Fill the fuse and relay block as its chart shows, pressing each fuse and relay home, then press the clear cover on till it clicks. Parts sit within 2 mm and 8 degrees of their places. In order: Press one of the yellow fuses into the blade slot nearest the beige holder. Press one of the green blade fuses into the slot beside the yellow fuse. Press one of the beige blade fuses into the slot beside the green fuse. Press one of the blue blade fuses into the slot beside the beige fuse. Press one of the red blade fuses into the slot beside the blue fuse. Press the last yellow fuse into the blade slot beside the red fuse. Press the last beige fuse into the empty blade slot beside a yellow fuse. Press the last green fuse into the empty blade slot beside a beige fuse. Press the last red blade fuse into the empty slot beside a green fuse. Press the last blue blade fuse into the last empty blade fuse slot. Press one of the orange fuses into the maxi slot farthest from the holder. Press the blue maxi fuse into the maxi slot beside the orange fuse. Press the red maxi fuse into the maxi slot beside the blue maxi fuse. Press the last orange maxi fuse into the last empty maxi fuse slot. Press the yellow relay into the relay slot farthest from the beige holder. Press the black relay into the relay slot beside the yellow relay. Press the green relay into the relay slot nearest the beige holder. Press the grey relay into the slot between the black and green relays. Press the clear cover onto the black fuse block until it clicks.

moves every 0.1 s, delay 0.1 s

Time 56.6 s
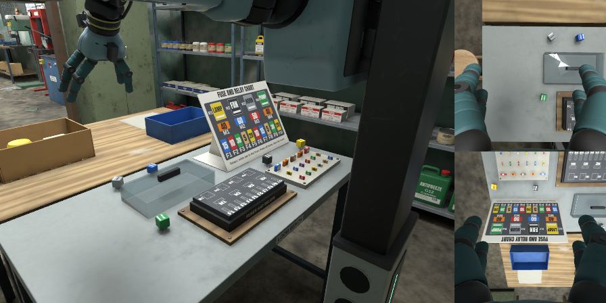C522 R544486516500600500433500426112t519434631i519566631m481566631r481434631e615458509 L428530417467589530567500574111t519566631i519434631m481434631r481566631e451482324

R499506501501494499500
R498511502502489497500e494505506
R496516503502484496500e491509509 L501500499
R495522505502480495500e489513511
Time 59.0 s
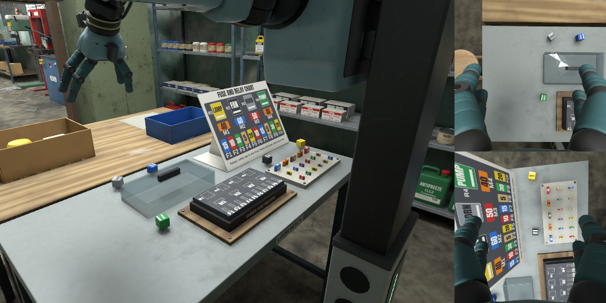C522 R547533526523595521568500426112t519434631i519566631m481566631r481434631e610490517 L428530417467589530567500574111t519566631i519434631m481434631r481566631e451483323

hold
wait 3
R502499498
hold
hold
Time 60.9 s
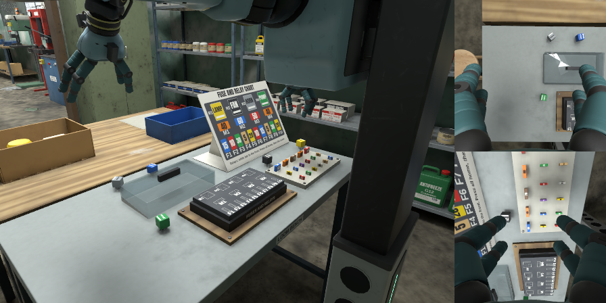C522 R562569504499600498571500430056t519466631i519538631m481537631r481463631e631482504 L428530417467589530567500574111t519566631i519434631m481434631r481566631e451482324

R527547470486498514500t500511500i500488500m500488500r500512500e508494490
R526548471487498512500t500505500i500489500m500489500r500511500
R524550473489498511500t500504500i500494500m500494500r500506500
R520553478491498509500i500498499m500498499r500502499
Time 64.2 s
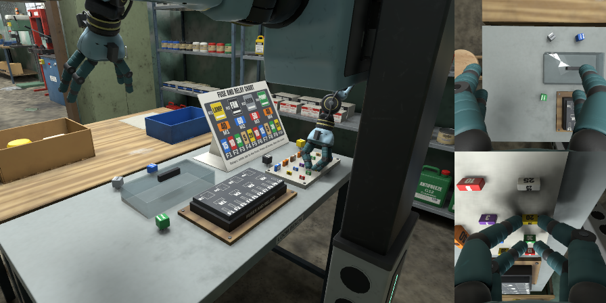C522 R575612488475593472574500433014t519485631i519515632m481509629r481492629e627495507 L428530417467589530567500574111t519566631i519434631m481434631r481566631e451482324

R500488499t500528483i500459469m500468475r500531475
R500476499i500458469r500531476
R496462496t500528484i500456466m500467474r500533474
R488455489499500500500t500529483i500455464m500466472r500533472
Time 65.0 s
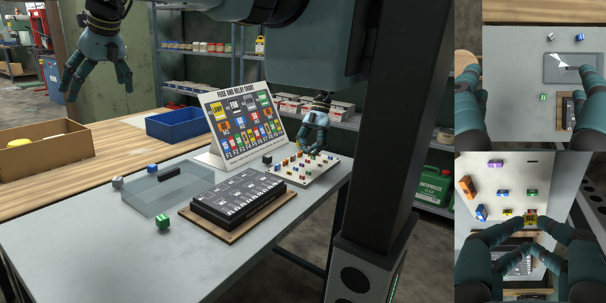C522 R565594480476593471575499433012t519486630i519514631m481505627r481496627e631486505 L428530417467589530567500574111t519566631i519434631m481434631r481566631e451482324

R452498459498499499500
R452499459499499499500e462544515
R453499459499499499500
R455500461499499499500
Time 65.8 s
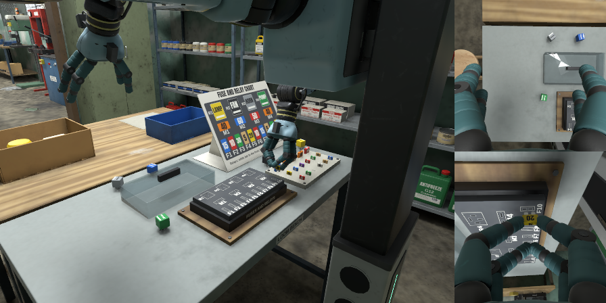C522 R535596454479592468576495435012t519486630i519514631m481505627r481496627e606515512 L428530417467589530567500574111t519566631i519434631m481434631r481566631e451482324

R498512497
R501506499500500500500 L502499500
hold
hold
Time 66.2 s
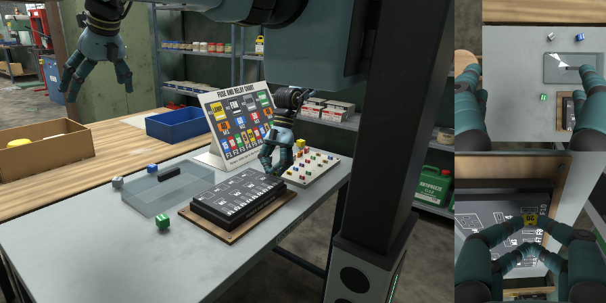C522 R533599453479592468576495435012t519486630i519514631m481505627r481496627e603519510 L428530417467589530567500574111t519566631i519434631m481434631r481566631e451483324

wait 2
R501501500
R500502500
R500504499t500528484i500455464
R499504498
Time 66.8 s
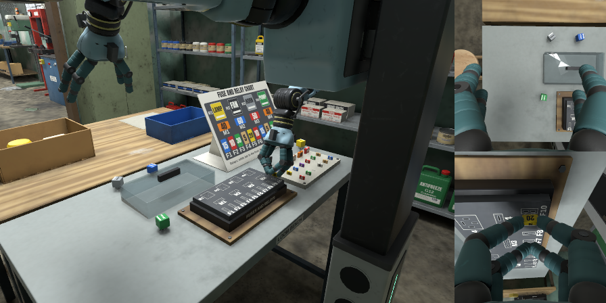C522 R533600453479592468576494435012t519486630i519514631m481505627r481496627e603519510 L428530417467589530567500574111t519566631i519434631m481434631r481566631e451482324

R500504498
R501504499
R501505500
R501505500
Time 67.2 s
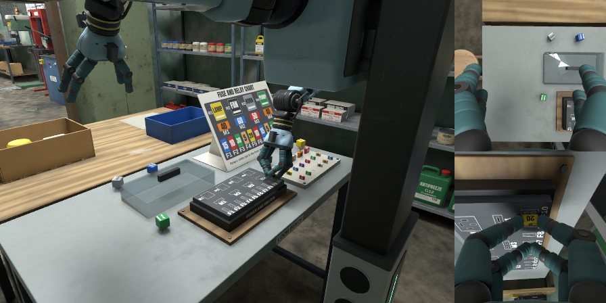C522 R533601453479592468576495435012t519486630i519514631m481505627r481496627e602520510 L428530417467589531567500574111t519566631i519434631m481434631r481566631e451482324

hold
hold
hold
R502506500
R502508501t500521489i500463475m500473481r500526481
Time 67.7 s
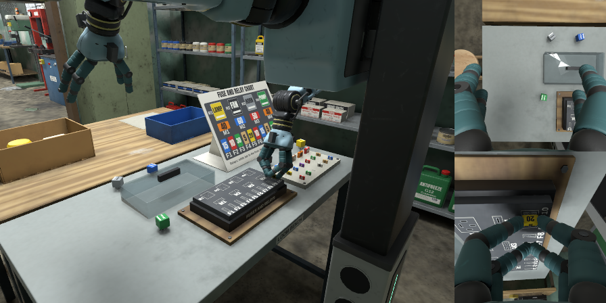C522 R533602452479593468576495435012t518487630i519514631m481505627r481496627e602520510 L428530417467589531567500574111t519566631i519434631m481434631r481566631e451482324

R502506501t500508497i500486494m500490495r500510495
R502503500t500499500i500501500m500501500r500499500
R501500500t500497500i500503500m500503500r500497500
R501498500t500495500i500504500m500505500r500495500
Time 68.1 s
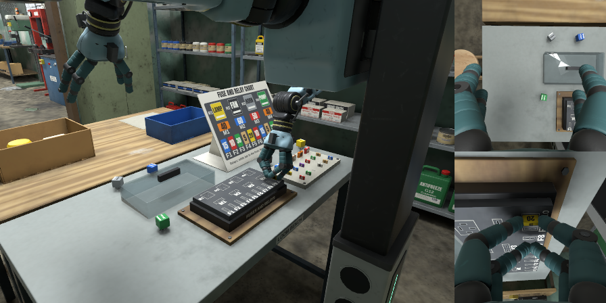C522 R533602453479593468576495435015t518485630i519516631m481507628r481494628e602520510 L428530417467589530567500574111t519566631i519434631m481434631r481566631e451482324

R501494500t500492501i500506500m500510502r500490502
R500488500m500511502r500489502
R498487502t500498501i500502499m500510502r500490502
R494489505t500500501m500506502r500493502
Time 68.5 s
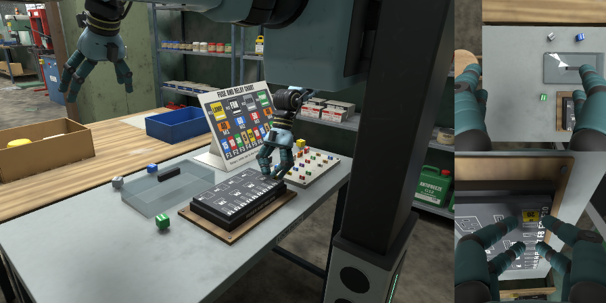C522 R533600453479592468576495435028t518478630i519522631m481516629r481485629e602519510 L428530417467589530567500574111t519566631i519434631m481434631r481566631e451483324

R491494508i500499500
R491499509m500502501r500497501
R494504506
R497508503m500501500
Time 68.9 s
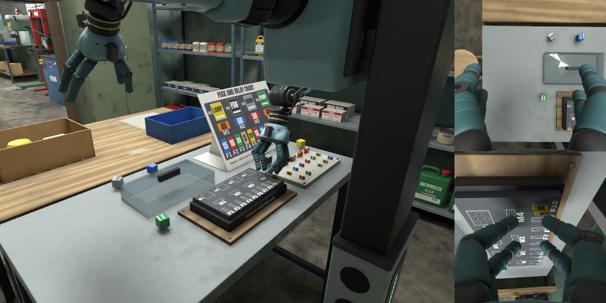C522 R530598456479592468576494435027t518478631i519521631m481521631r481479631e601518511 L428530417467589530567500574111t519566631i519434631m481434631r481566631e451482324

R499509501
R501509500
hold
R501506501i500501501
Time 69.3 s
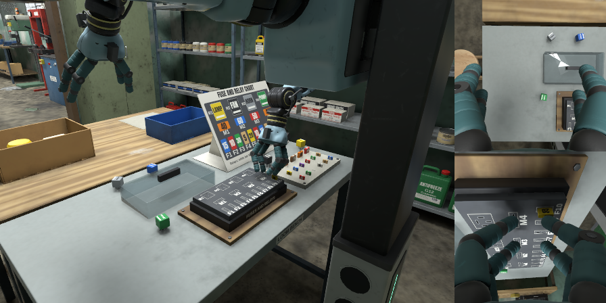C522 R529600456480592468576494435026t518478631i519520630m481521631r481479631e600519511 L428530416467589531567500574111t519566631i519434631m481434631r481566631e451482324

R502495503e502494503
R506483505i500502502
R521479513501501502500
R538484521501501502500
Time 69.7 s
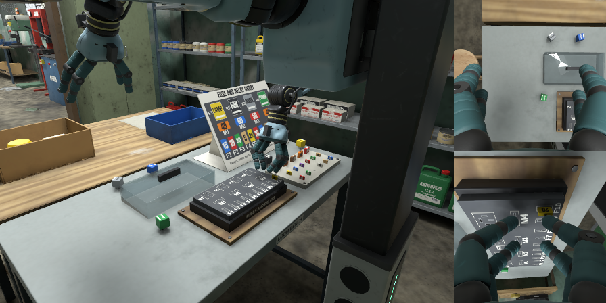C522 R530597457480593468576494435027t518478631i519522631m481521631r481479631e601517512 L427530417467589530567500574111t519566631i519434631m481434631r481566631e451482324

R550492528501501502500
R555497531501501502500
R555499532501501502500
R553501532502501502500
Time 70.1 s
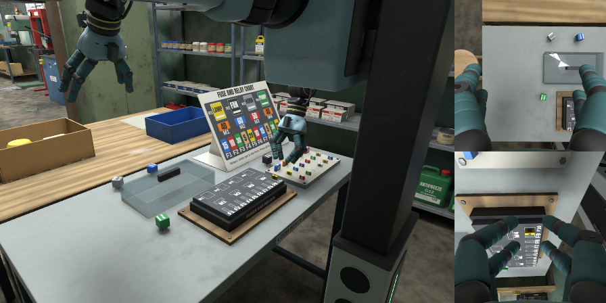C522 R547594467477592470575497434028t518478631i519522632m481521631r481479631e617504511 L428530417467589531567500574111t519566631i519434631m481434631r481566631e451482323

R548507529
R542514524502500501500
R531522517
R521527512
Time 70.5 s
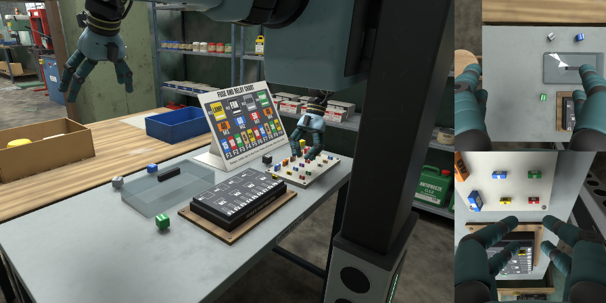C522 R563597477475593472574500433028t518478631i519522632m481521631r481479631e628491506 L428530417467589530567500574111t519566631i519434631m481434631r481566631e451482324

R512529506
R505526502
R502517500
R501508500
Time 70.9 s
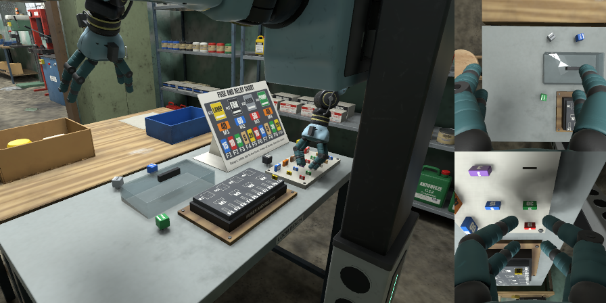C522 R567607480475592472575500433028t518478631i519522632m481521631r481479631e627494507 L428530417467589530567500574111t519566631i519434631m481434631r481566631e451482324

hold
hold
hold
R501506500
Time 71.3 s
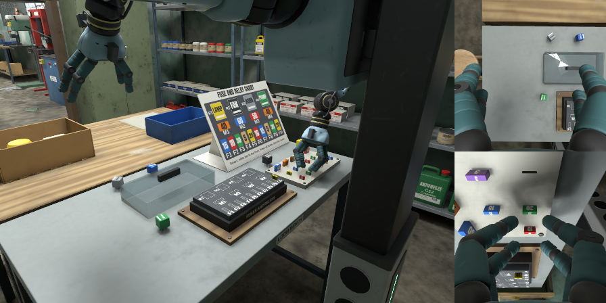C522 R568608480475593472574500433028t518478631i519522632m481521631r481479631e626496507 L428530417467589530567500574111t519566631i519434631m481434631r481566631e451482324

R501512500
R501513500
R501509499
hold
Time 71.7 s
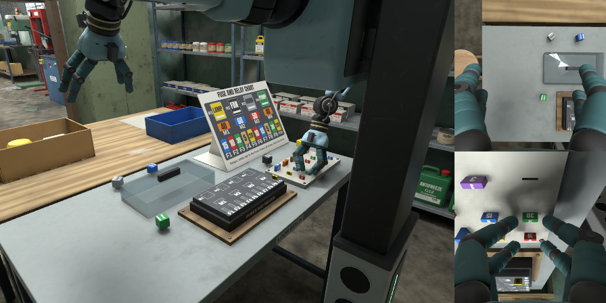C522 R568611480475593472574500433028t518478631i519522632m481521631r481479631e625498508 L428530417467589530567500574111t519566631i519434631m481434631r481566631e451482324

hold
hold
hold
R500500500t500511500i500489500m500490500r500510500
Rt500510496i500484494m500485495r500515495
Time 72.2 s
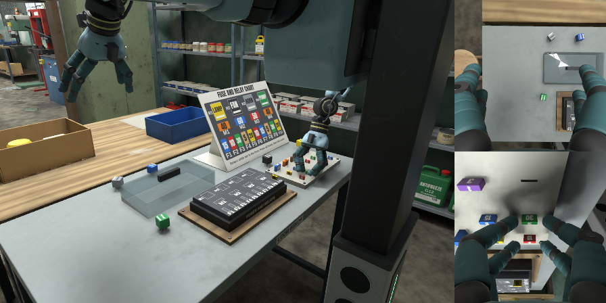C522 R568612480475593472574500433028t518478631i519522632m481521631r481479631e624499508 L428530417467589530567500574111t519566631i519434631m481434631r481566631e451482324

Rt500504500i500495500m500496500r500504500
Rm500496501r500504501
Rt500516494i500478490m500482492r500518492
Rt500530483i500458471m500463473r500537473
